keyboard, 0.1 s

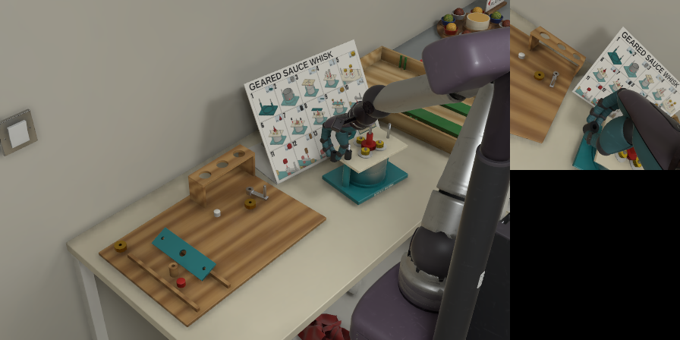R 192 1058 1416, 0 100 0, -61 0 79, 11, tips 15 34 124, 24 59 125, 6 61 125, -10 43 56, -22 42 51. Base. Camera 1248, -1 62 79, 100 1 0

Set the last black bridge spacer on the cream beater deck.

> d16 r5 w16 e1 x11
